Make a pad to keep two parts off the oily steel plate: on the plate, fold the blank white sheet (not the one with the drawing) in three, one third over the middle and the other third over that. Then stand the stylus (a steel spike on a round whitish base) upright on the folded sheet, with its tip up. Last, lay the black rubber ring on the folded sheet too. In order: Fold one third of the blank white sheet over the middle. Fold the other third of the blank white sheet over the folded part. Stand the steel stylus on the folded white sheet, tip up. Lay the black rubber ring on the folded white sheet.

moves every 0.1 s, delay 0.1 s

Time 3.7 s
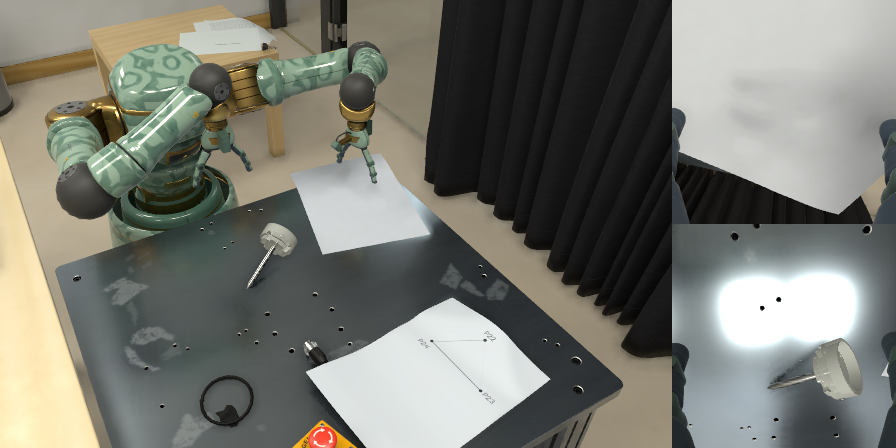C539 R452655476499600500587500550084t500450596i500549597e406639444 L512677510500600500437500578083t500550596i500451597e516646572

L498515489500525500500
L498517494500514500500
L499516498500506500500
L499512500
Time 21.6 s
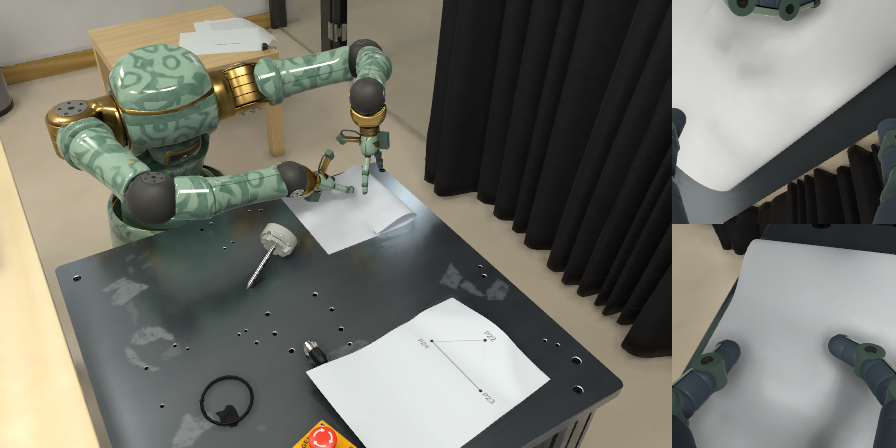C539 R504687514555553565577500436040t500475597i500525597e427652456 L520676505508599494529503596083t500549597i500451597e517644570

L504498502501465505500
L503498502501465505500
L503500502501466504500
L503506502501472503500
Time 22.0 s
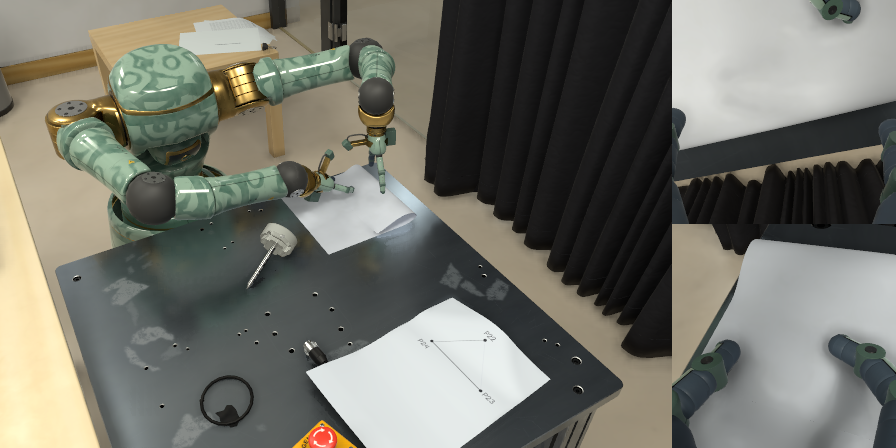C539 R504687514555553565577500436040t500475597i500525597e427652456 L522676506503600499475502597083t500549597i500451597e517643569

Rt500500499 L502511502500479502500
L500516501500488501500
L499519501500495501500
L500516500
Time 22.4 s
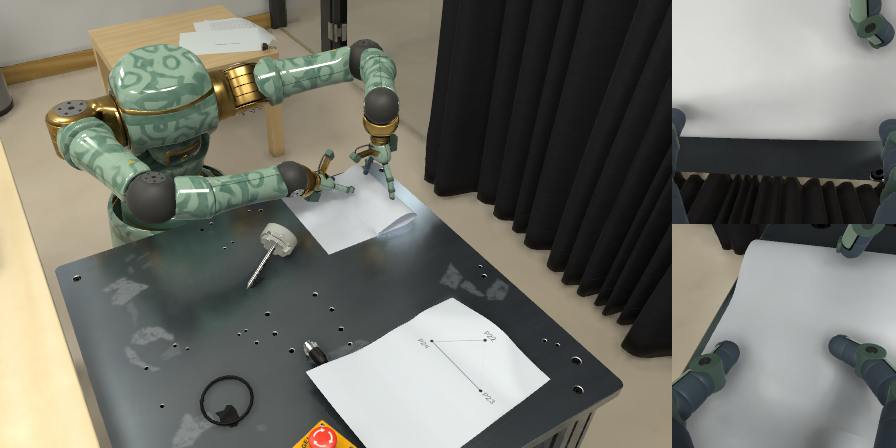C539 R504687514555553565577500436040t500474596i500525597e427652456 L523682506501600500450500587083t500549597i500451597e517644569

Rt500500501 L499511500
L499507500
L499504500
hold
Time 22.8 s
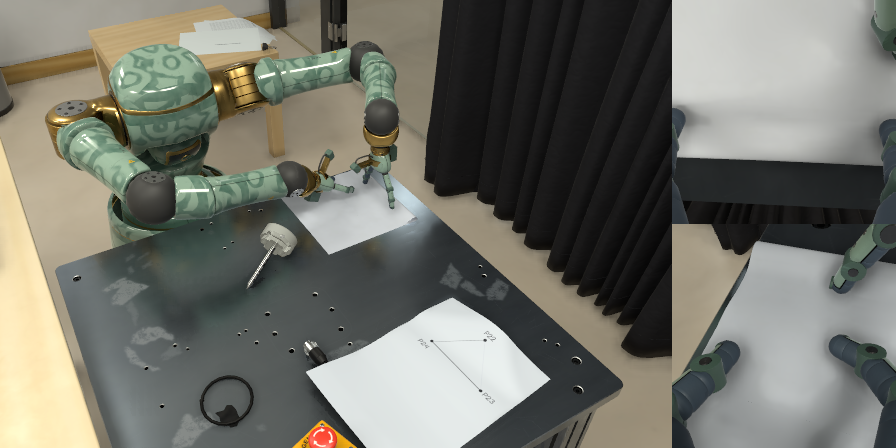C539 R504687514555553565577500436040t500475596i500525597e427652456 L523687506500600500450500586083t500550596i500451597e517645569

hold
L499497501
L499493502
L498488505
L497486510
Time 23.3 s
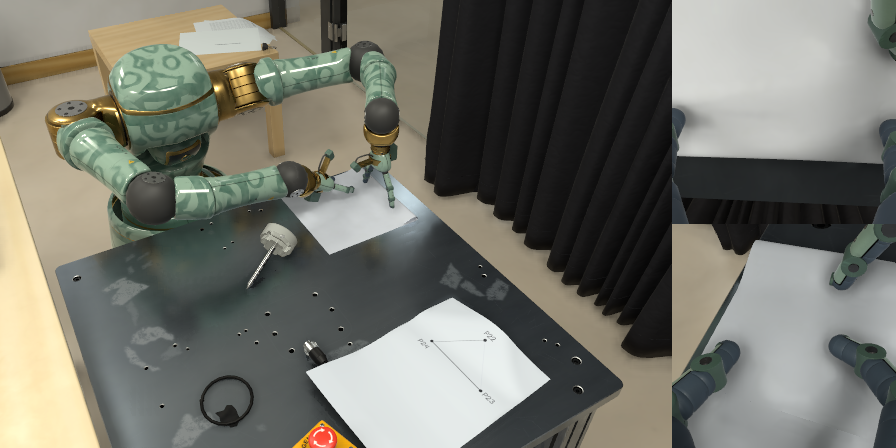C539 R504687514555552565577500436040t500475596i500525597e427652456 L523686506500600500450500586083t500550597i500451597e517645569

L496490516
L495496518
L496504515
L497509511
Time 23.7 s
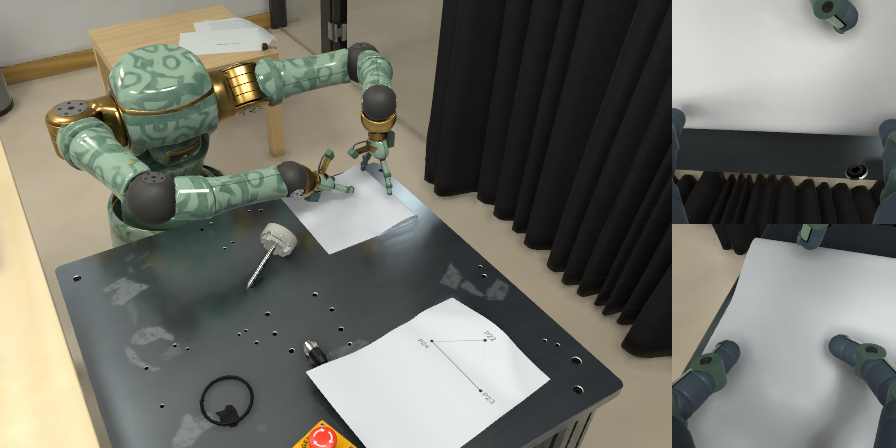C539 R504687514555553565577500436040t500475596i500525597e427652456 L522682512500600500450500587083t500549597i500451597e515648575

L498510506
L499508502
L499506501
L499504500
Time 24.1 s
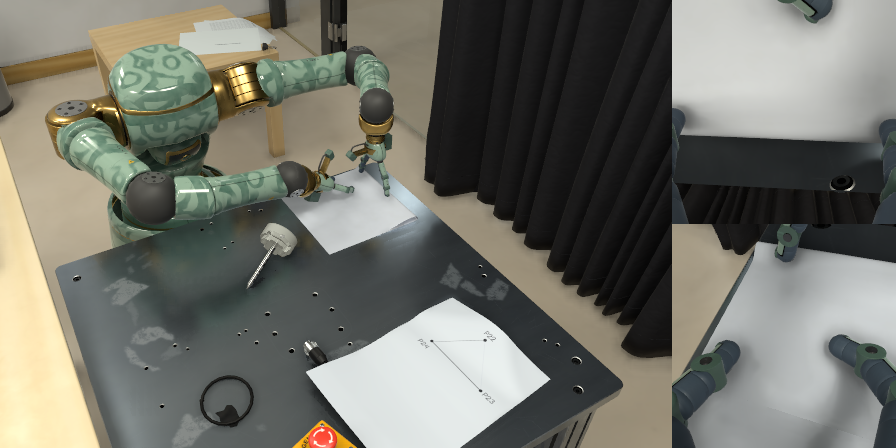C539 R504687514555553565577500436040t500475596i500525597e427652456 L521686515500600500450500587083t500549597i500451597e514651578

hold
L499500501
Ri500501501 L499496501
L500491499
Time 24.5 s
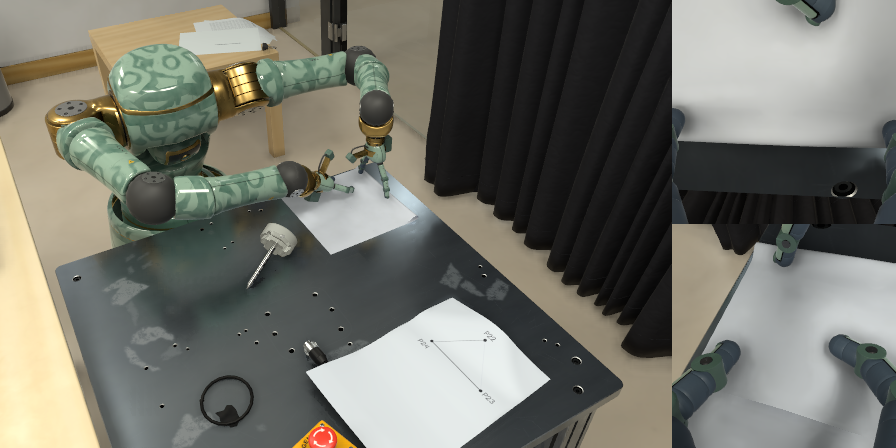C539 R504687514555553565577500436040t500475596i500525597e427652456 L521687515500600500450500587083t500551596i500450596e514651578

L503486493i500501501
Ri500501500 L507484486
L512489477e510482476
L516496471e510483469
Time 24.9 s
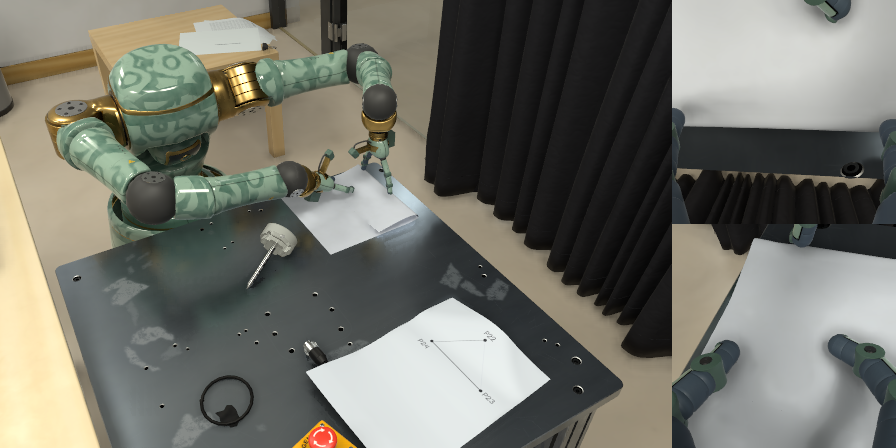C539 R504687514555553565576500436040t500474596i500525597e427652456 L523682512500600500450500587083t500550597i500451597e515648574

R498500501 L515503473e508487472
R498495500 L510508481e506493479
R494488496 L505511490
R489482490i500499500 L501511497
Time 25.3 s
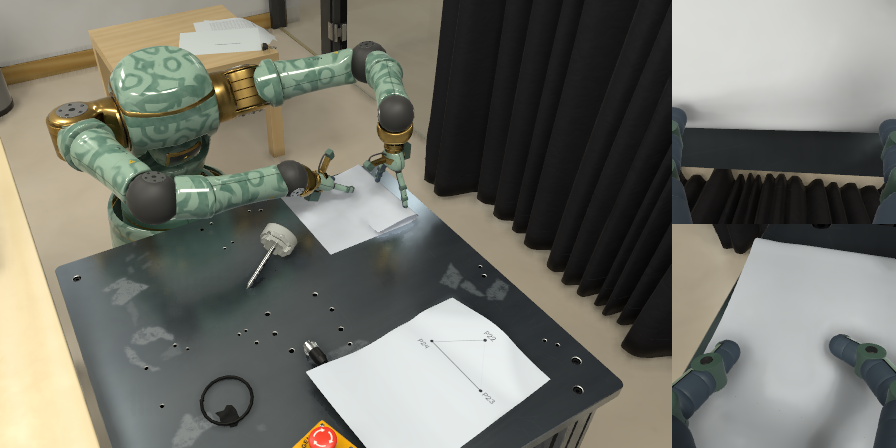C539 R504687514555553565577500436041t500474597i500526597e427651456 L529683501500600500450500586083t500549597i500451597e518643564

R481481480 L499508500
R474482472 L499504500
R471484468 L499502500
R472486469e466500481 L499501501i500499499
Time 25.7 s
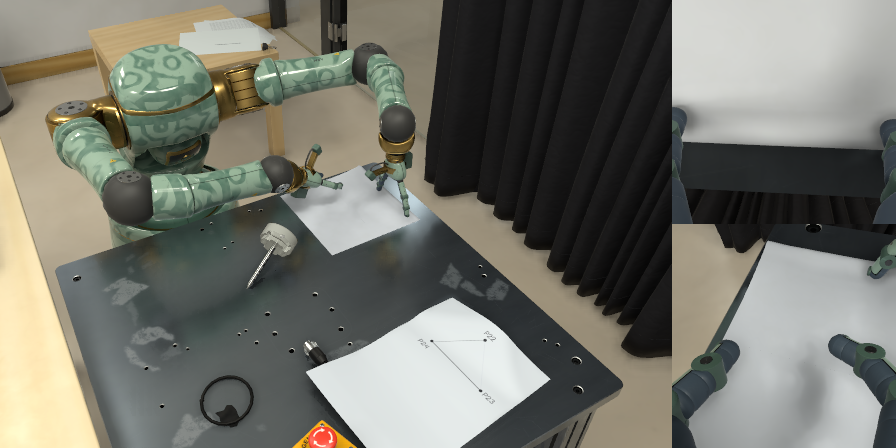C539 R497679505555553565577500436040t500474597i500525597e418647449 L530687500500600500450500587083t500550596i500451597e519643562

R478490476e474500487
R486494485e484502493
R493496493e492502497
hold
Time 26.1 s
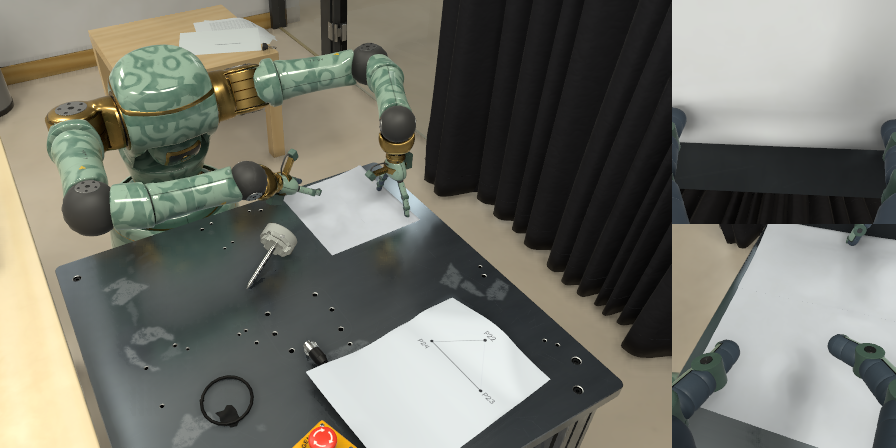C539 R488675495555553565577499436040t500474597i500525597e406647443 L530687500500600500450500587083t500550596i500451597e519643562

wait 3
Lt500498500
R498499501
Lt500498501
hold
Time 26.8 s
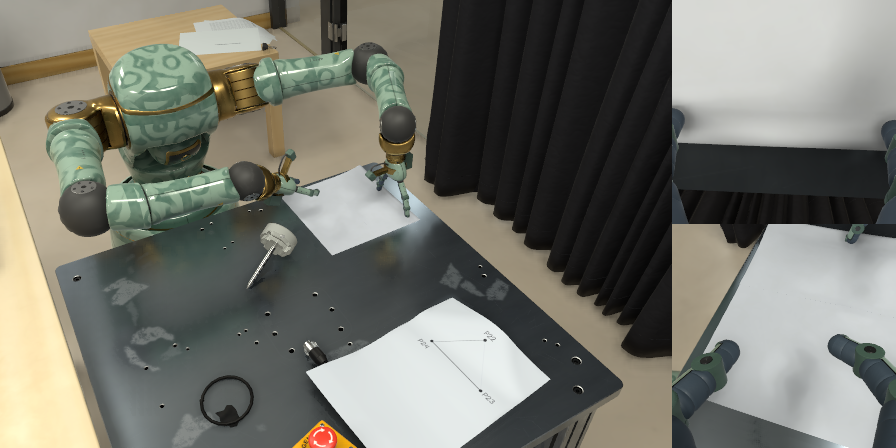C539 R487674494555553565577500436040t500474597i500525597e405647442 L530687500500600500450500587083t500550596i500450596e519643562

Li500501501
hold
L498501501500501499500
L497501501500505499500t500498501
L496501502500511500500
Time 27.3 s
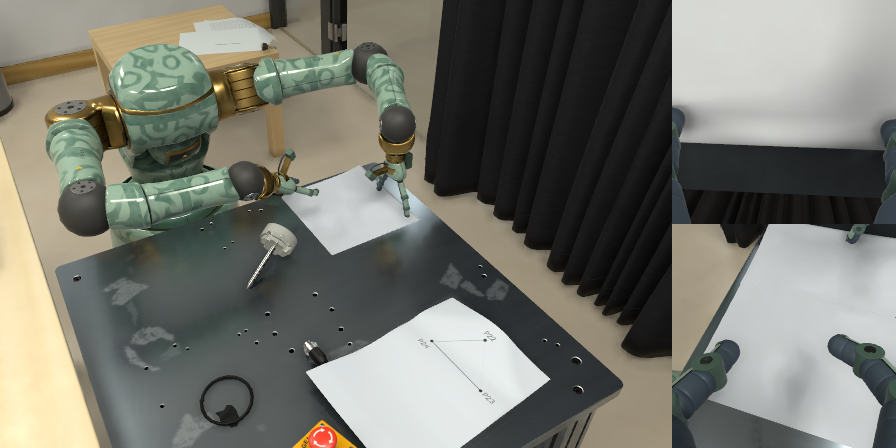C539 R487674494555553565577500436040t500474597i500525597e405647442 L530687500500600500450500587083t500550596i500450597e519643562

L494501503500521500500t500498501i500501500
L491501503500529500500
L490501503500534500500
L489501503500536500500
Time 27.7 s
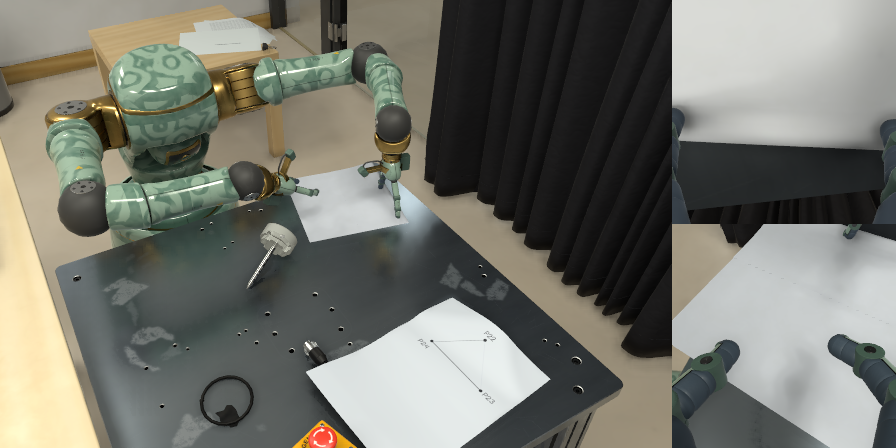C539 R487674494555553565577500436040t500474597i500525597e405647442 L528687500500600500477500597083t500550596i500450597e519643563

L489501503500537500500t500497501
L489501504500537500500
L490501504500537500500
L490501503500537500500
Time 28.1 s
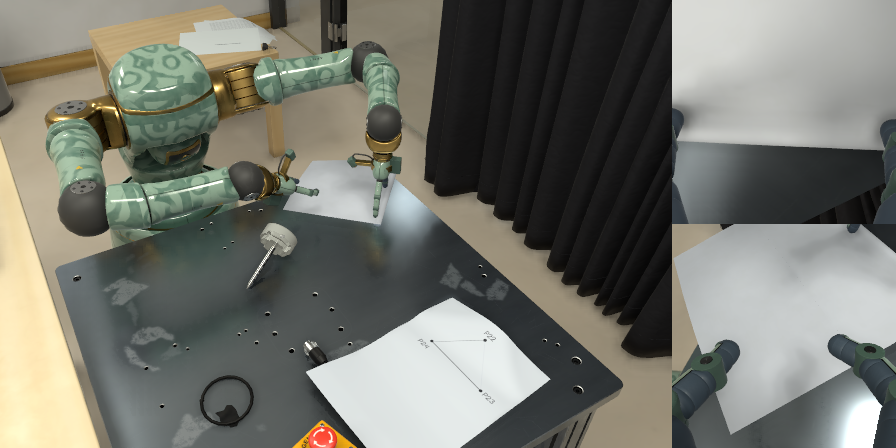C539 R487674494555553565577500436040t500474597i500525597e405647442 L523687501500600500531500595083t500550596i500450596e518643565

L489501503500537500500i500502501e501504502
L489501503500537500500e501505502
L489501504500537500500
L489501504500537500500i500503501
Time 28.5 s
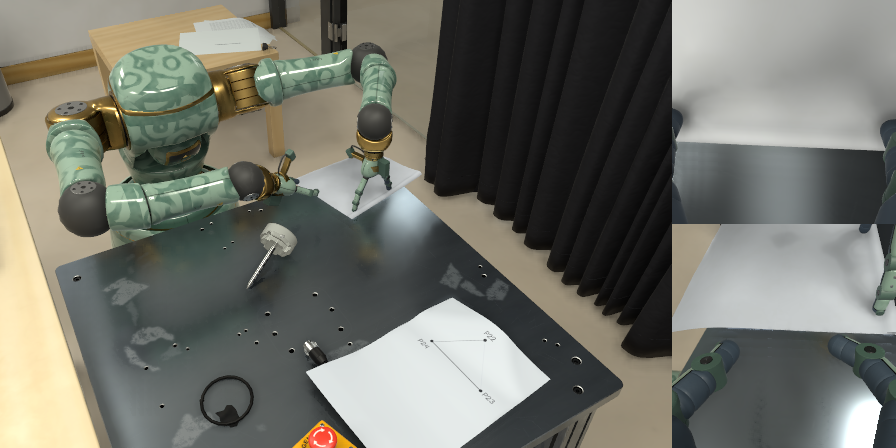C539 R487675494555553565577500436040t500474597i500525597e405647442 L519687502500600500576500565083t500550596i500450596e518644566

L489501503500537500500
L489501503500537500500
L489501503500537500500
L489501503500538499500i500503502
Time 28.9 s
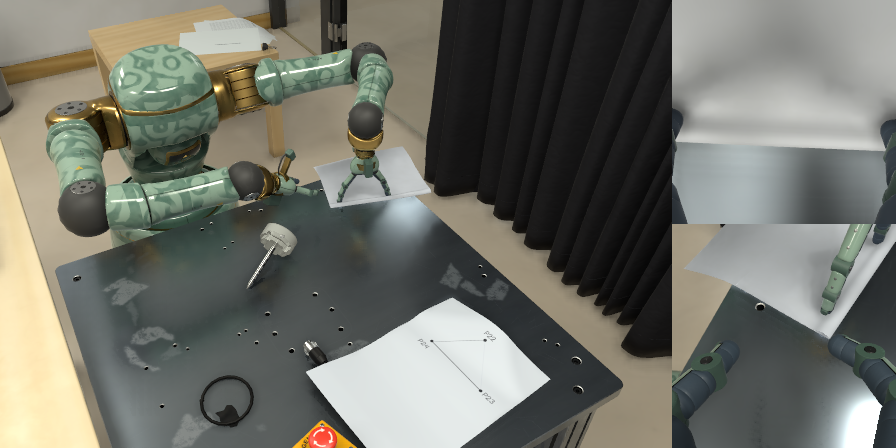C539 R487674494555553565577500436040t500474597i500525597e405647442 L515687504500600500599500515083t500550596i500450596e518645567

L489501503501538499500
L489501504501537500500t500497501i500504502
L489501504500537500500i500505502
L489501503500537500500i500505502
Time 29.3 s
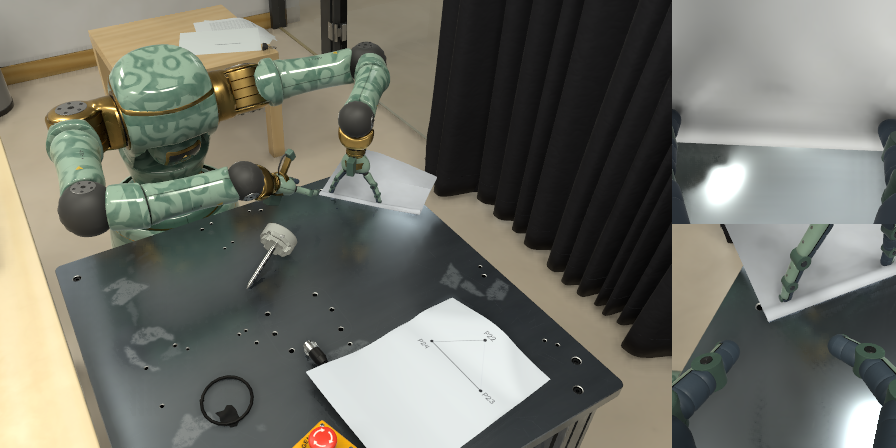C539 R487674494555553565577500436040t500474597i500525597e405647442 L511687505500600500592500460083t500549596i500449596e517644568

L490501503500535499500
L490501503500531499500i500506502
L493501503500523500500
L495501502500515500500
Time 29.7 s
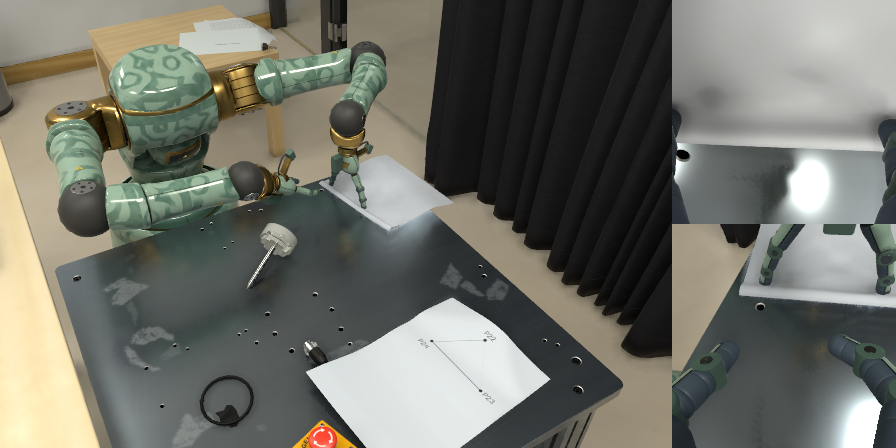C539 R487674494555553565577500436040t500474597i500525597e405647442 L507687505500600500560500420083t500549596i500449596e517644568

L497500501500508499500i500506502
L498497501
L499492501i500506502
L499486501t500500501
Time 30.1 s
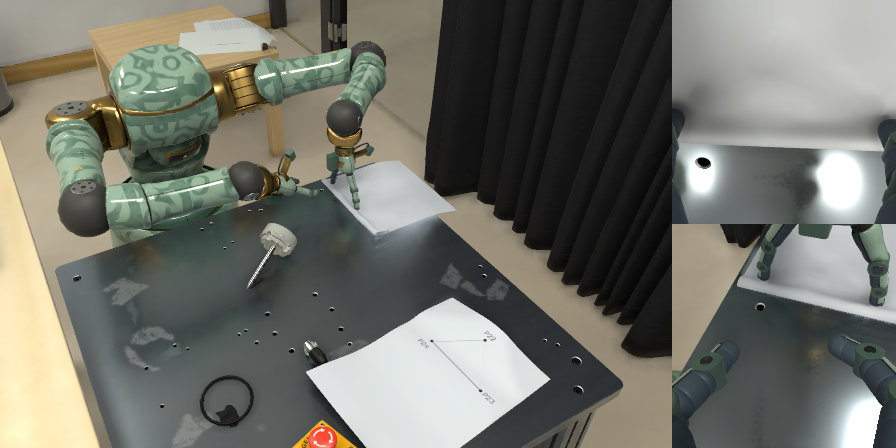C539 R487675494555553565577500436040t500474597i500525597e405647442 L506687506501600500549500413083t500548597i500452597e517644568

L499486501t500502500i500498500
L498489501t500502499i500496499
L499493500
L499497500i500498499
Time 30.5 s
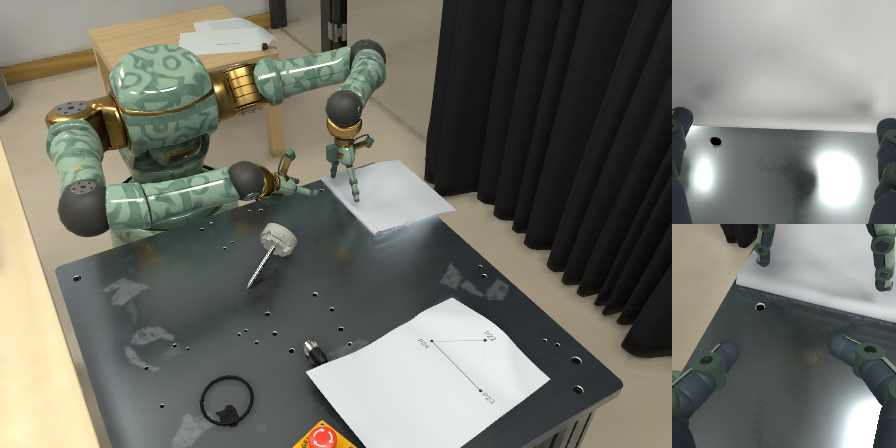C539 R487674494555553565577500436040t500474597i500525597e405647442 L506682506501600500549500413083t500549597i500453598e517643568

hold
hold
L504498502500495503500t500496500i500505500
L510497504500489506500t500488500i500512500
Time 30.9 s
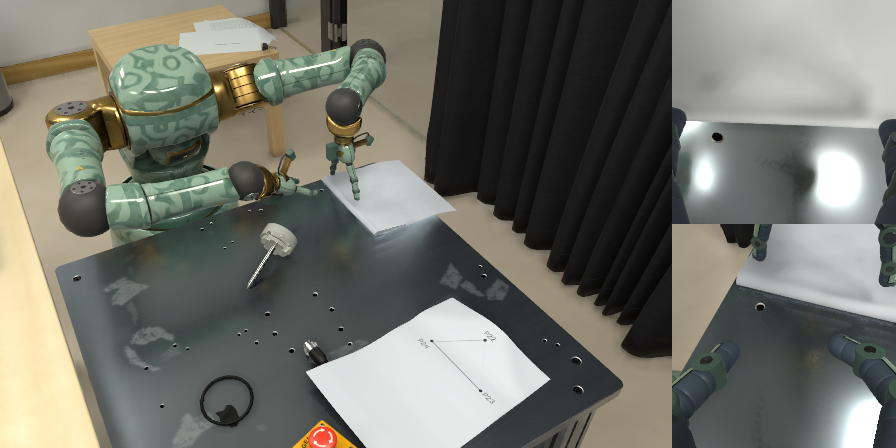C539 R487674494555553565577500436040t500474597i500525597e405647442 L506681506500600500549500413083t500549596i500451597e517643568

L518496506500481509500t500488500
L524495508501474513500t500490500i500510500
L528494510501469515500t500493500i500511500
L530494510500467516500t500495500i500511500
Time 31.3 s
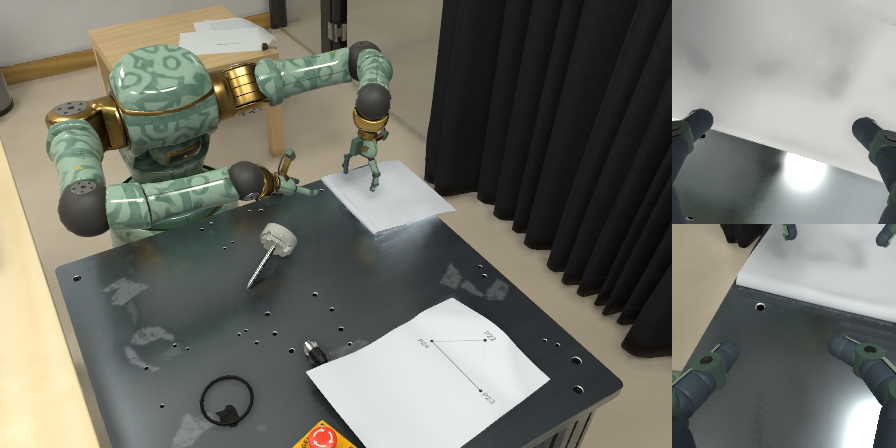C539 R487674494555553565577500436040t500474597i500525597e405647442 L515679509484599498574511434061t500536597i500464597e516646572

L531494511500467516500t500495500i500509500
R499499501 L531494511501467516500t500495500i500504500
R503500505 L531493511501467516500t500494500i500503500
R509502512 L531493511500467516500t500495500i500515497
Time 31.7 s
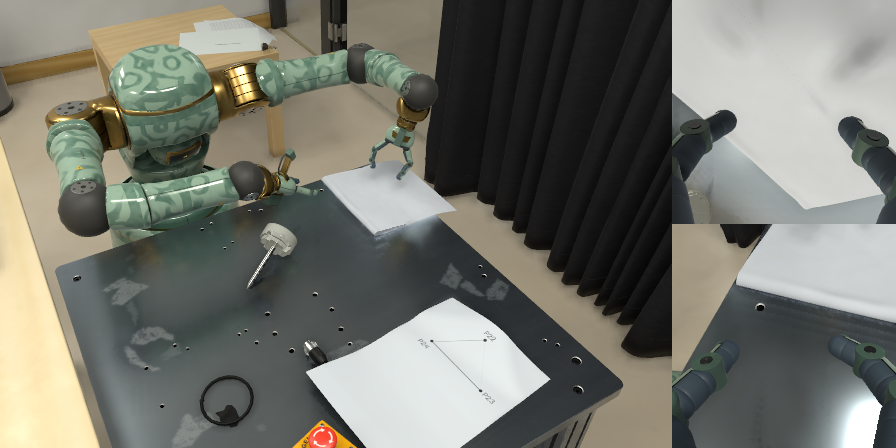C539 R487674495555553565577500436040t500474597i500525597e405647442 L529677513464592485592532478045t500529597i500474597e515648575

R517506521 L530494511500467516500t500500499i500501500
R524509529 L530495511501468516500t500495499i500505499
R526512532 L529500511499471519500t500499500i500494501
R524514530e531505521 L527507512497477521500
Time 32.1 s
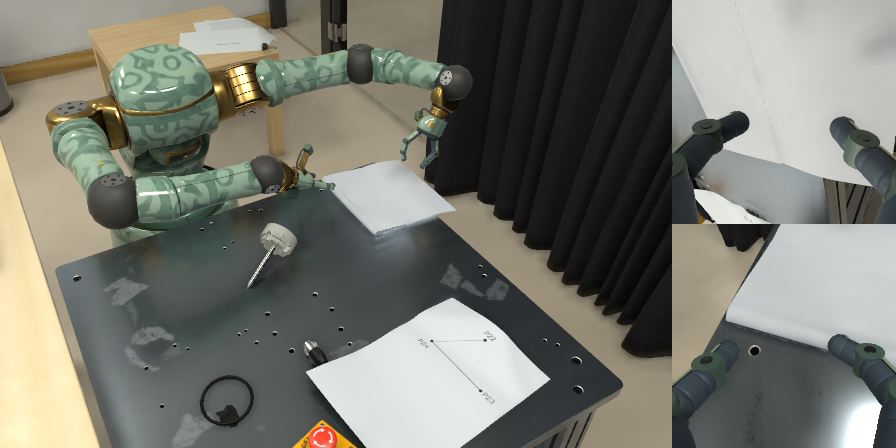C539 R496678505554553565577500436040t500474597i500525597e415647447 L542675518454581464580555522034t500525596i500480596e515649575

R517515522e522507517 L524517512494486523500e509496476
R511515514e515510512 L519525510491493523500e511502462
R506514508 L510527505492496516500
R502511504 L501523501494498509500
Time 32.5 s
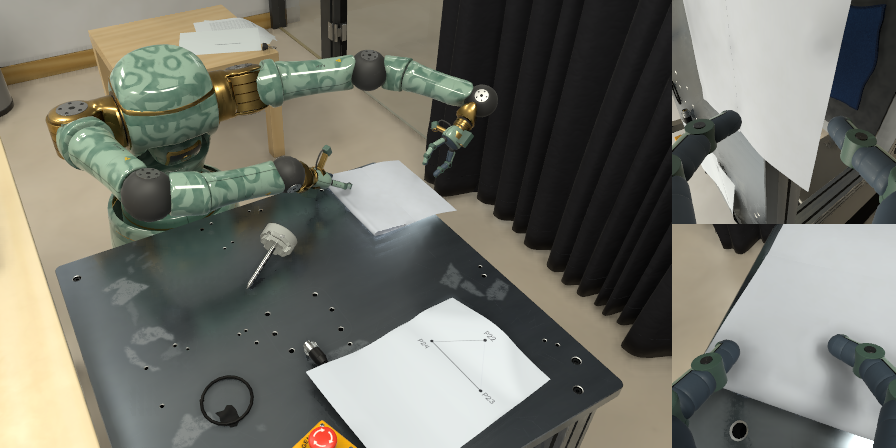C539 R503685513555553565577500436040t500474597i500525597e425649455 L552684522438558447552581528039t500525597i500476597e518648566

R499507502 L491516497497500505500
R498504501 L484509493
L481503491
L480498490
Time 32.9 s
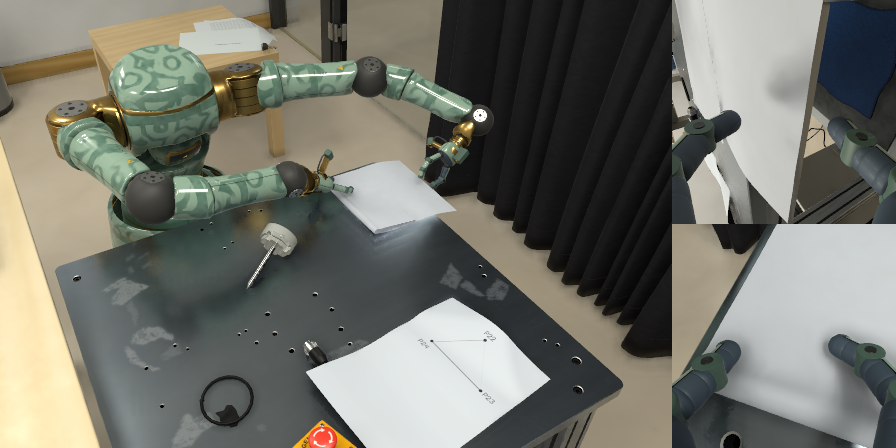C539 R504687514555553565577500436040t500475596i500525597e426652455 L548690520435552445546585525039t500525597i500476597e519651564

L483496492
L486496494
Rt500499500 L490497496
L494497498
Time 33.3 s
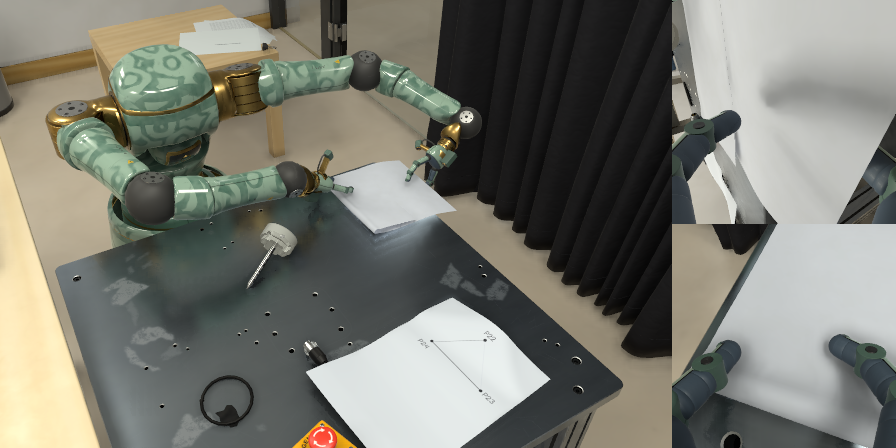C539 R504687514555553565577500436040t500475596i500525597e426652455 L542689516435552445547585526039t500525597i500475597e517651571

L497497499
hold
hold
Lt500495500i500505500
hold
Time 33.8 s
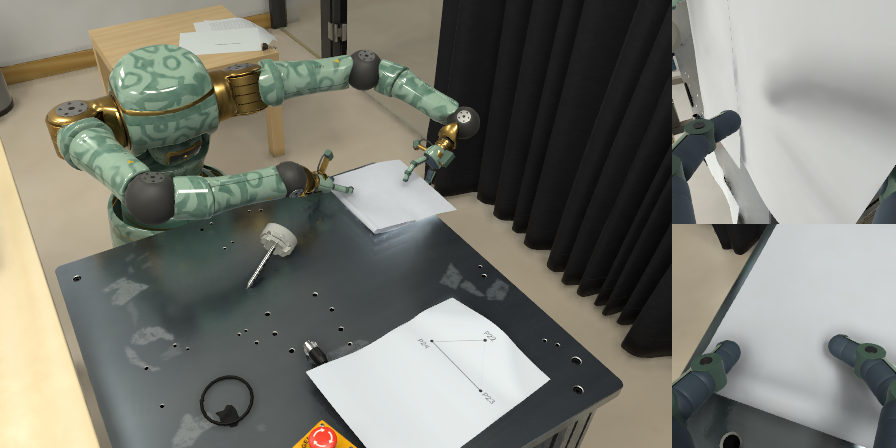C539 R504687514555553565576500436040t500475596i500525597e426652455 L541689516435552445546585526039t500525597i500476597e516651572

Lt500495500i500505500
Lt500495500i500506500
Lt500495500i500506500
Lt500495500i500506500
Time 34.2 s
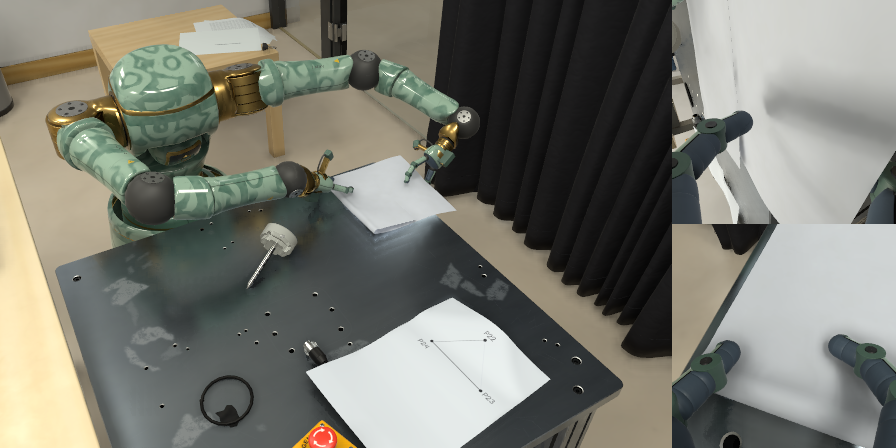C539 R504687514555553565576500436040t500475596i500525597e426652455 L541689516435552445547585526026t500519597i500482597e516651572

Lt500495500i500506500
Lt500495500i500506500
Lt500495500i500506500
Lt500495500i500506500
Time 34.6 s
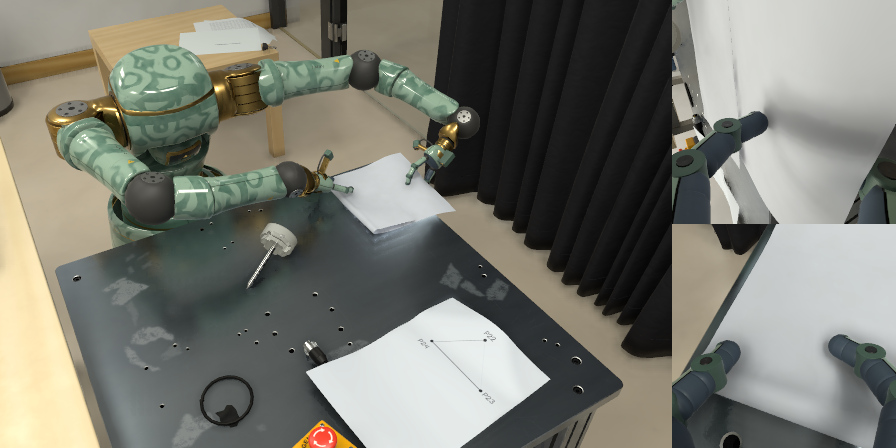C539 R504687514555553565576500436040t500475596i500525597e426652455 L541689516435552445547585526013t500513597i500489597e516651572

Lt500498499i500504498
Lt500496499i500506498
Rt500499501 Li500505498
hold
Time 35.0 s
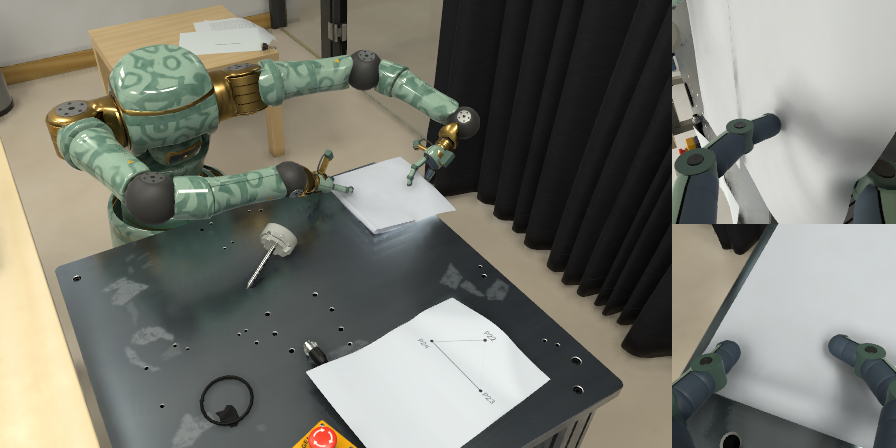C539 R504687514555553565576500436040t500475596i500525597e426652455 L541689516435552445547585526003t500508596i500494596e516651572

hold
Lt500499499
hold
Rt500498500
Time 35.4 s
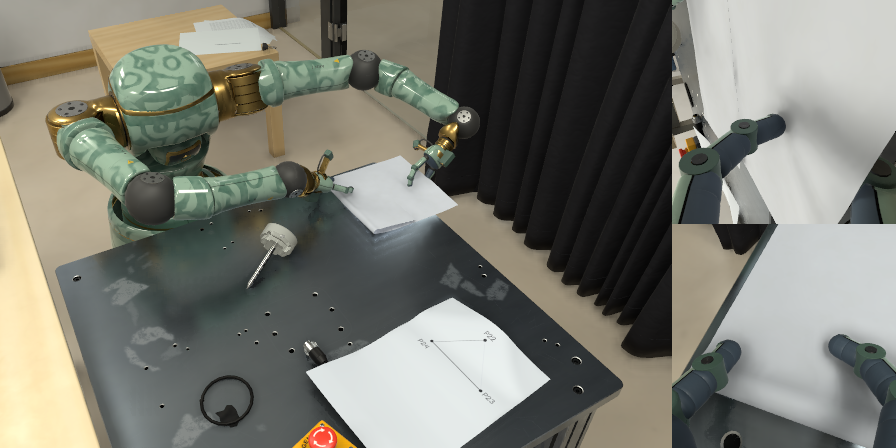C539 R504687514555553565577500436040t500475597i500525597e426652455 L541689516435552445547585526000t500507596i500496596e516651572

hold
L498499500500500499500
L498495500501500496500
L498491500504500493500
L496486500508500487500
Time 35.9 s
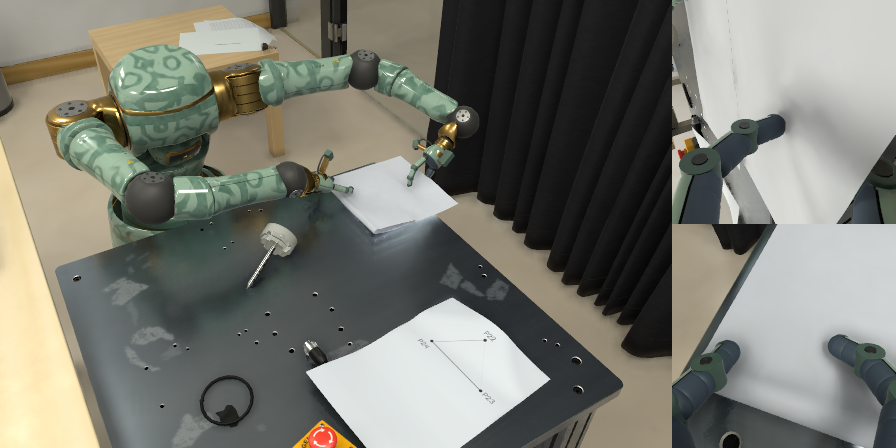C539 R504687514555553565576500436040t500475596i500525597e426652455 L541688515436554445549583526000t500507595i500496596e516651573

L495482499510500481500
L494480498512500477500
L493480497514499474500
L492483497514499473500
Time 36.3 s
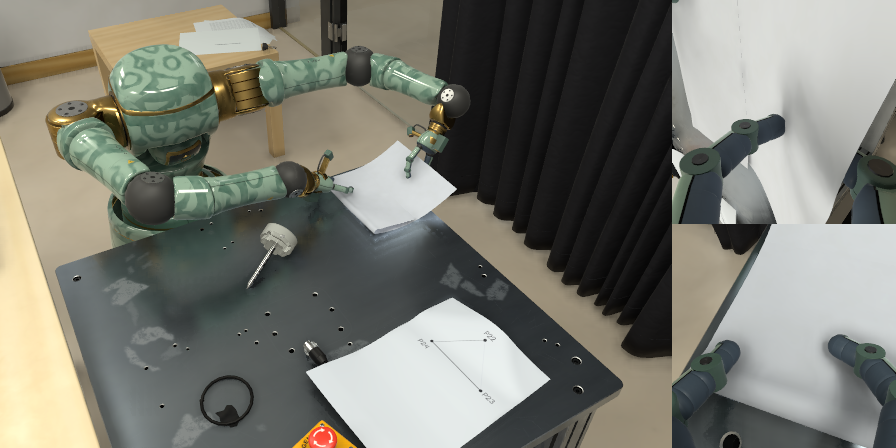C539 R504687514555553565576500436040t500475596i500525597e426652455 L540682515454576455568563537000t500507595i500496596e513651578

L492486496514500474500
L491488496514500474500
L490489495514500474500
L489491495514500474500
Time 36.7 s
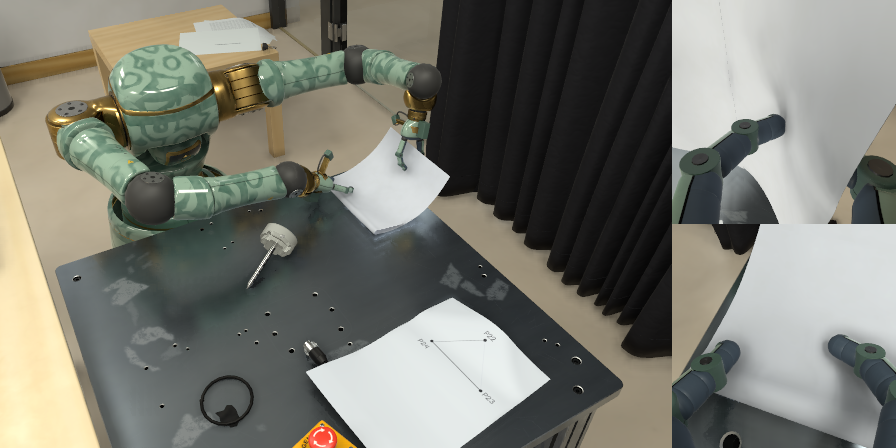C539 R504687514555553565576500436040t500475596i500525597e426652455 L537676514489596474586522547000t500507595i500496596e513651579

L487492494514500474500
L485494493514500474500
L483497492514500475500
L482500491513500477500
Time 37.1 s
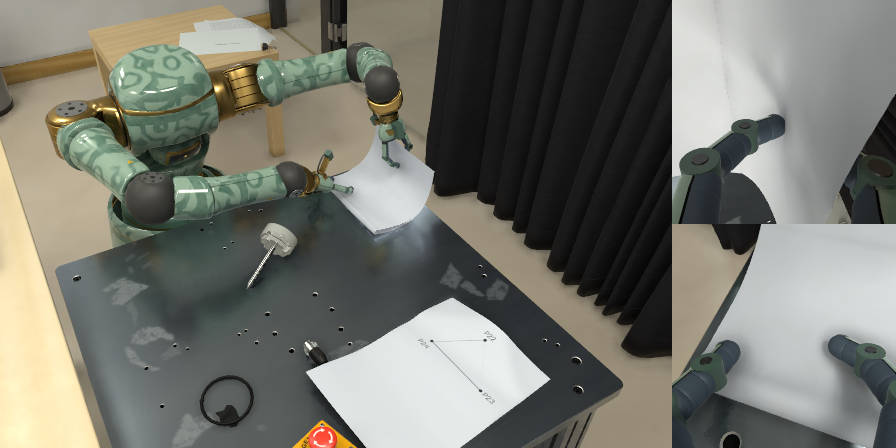C539 R504687514555553565576500436040t500475596i500525597e426652455 L532673511529596495585477547000t500507595i500496596e515647574

L481502490511500480500
L480505490508500485500
Ri500501500 L479508490505500491500
L480509491501500498500
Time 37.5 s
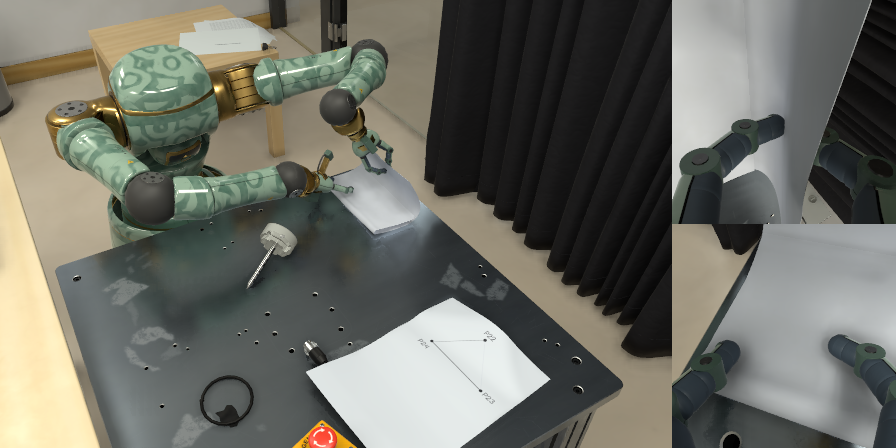C539 R504687514555553565576500436040t500475596i500525597e426652455 L525674507556582510573445540000t500507595i500496596e518641563

L483509492499499503500
L488508494498500504500
L492505496497500504500
hold
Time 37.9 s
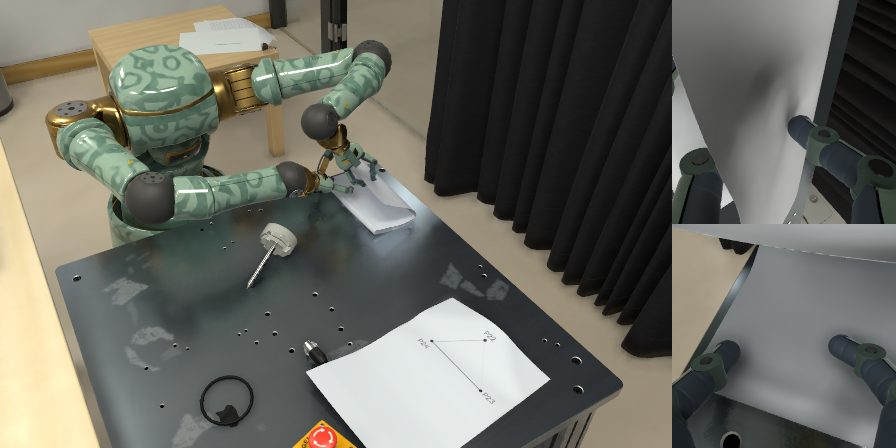C539 R504687514555553565576500436040t500475596i500525597e426652456 L518678503555583510574446540000t500507595i500496596e519639557

L498500500
L499499500
hold
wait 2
Li500498500
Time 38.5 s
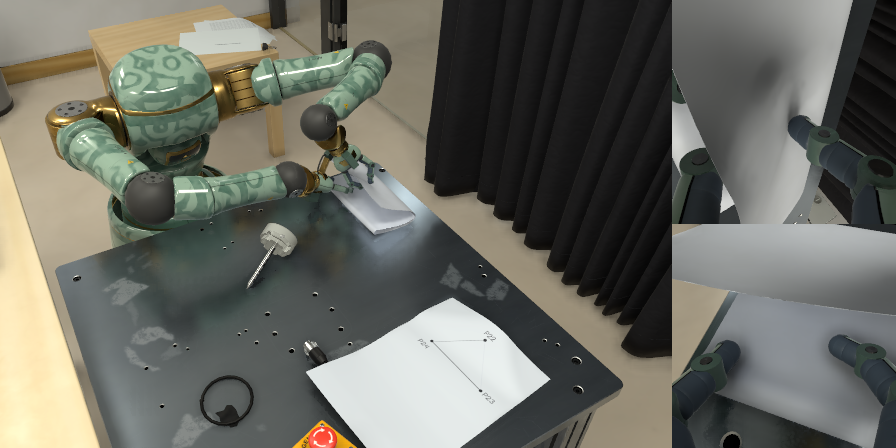C539 R504687514555553565577500436040t500475596i500525597e426652456 L517679503553584509575448541000t500507595i500496596e519639556

Li500497501
Li500496502
Lt500499500i500496501
Li500496501
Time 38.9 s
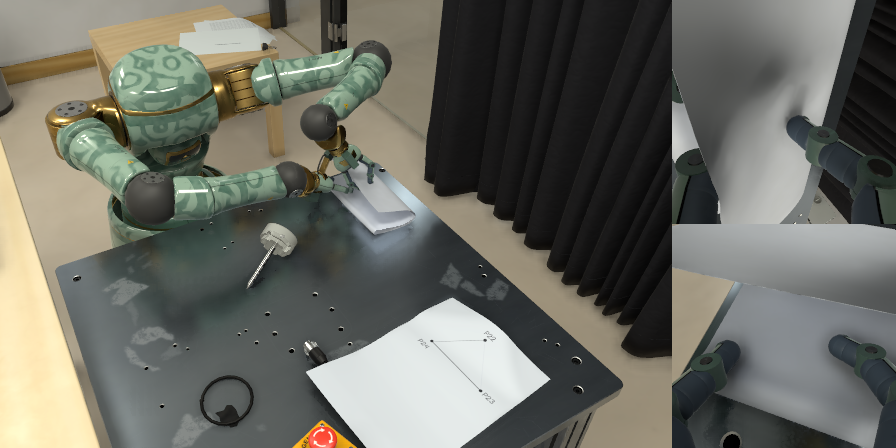C539 R504687514555553565577500436040t500475596i500525597e426652456 L517679503553584509575448542003t500506595i500493597e519639556

Li500495501
hold
Li500495501
Li500495501
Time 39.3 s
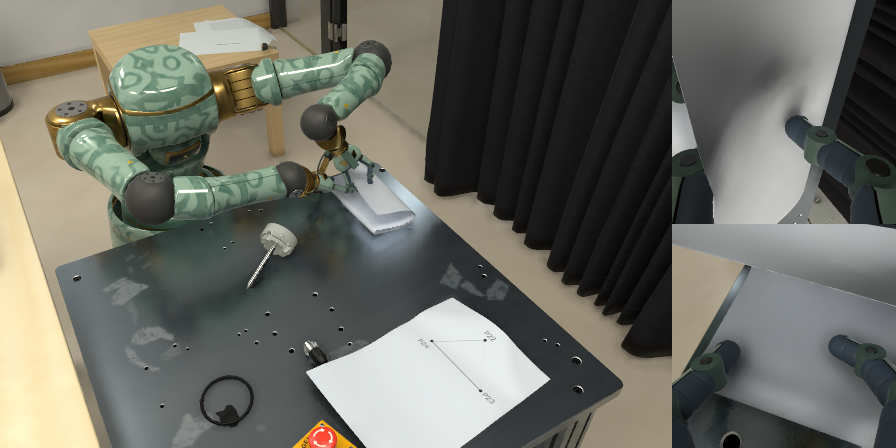C539 R504687514555553565577500436040t500475596i500525597e426652456 L517679503553584509575448542007t500506595i500488598e519639556

Li500495501
Rt500497501 Li500495501
Li500495501
L499499500500500501500i500474500
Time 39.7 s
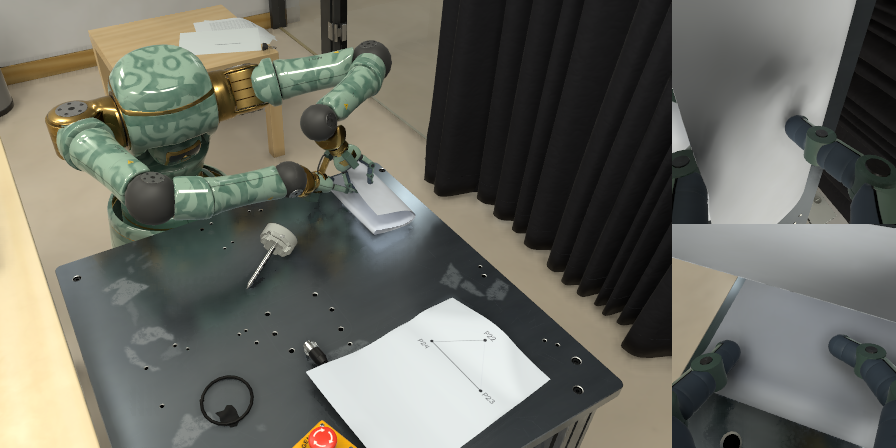C539 R504687514555553565577500436040t500475596i500525597e426652456 L517679503553584509575448542012t500506595i500483599e519639556

L499499500498500503500i500467497
L500499501496500506500
R499501501 L500499501494500511500
R498499500 L500499501492501515500
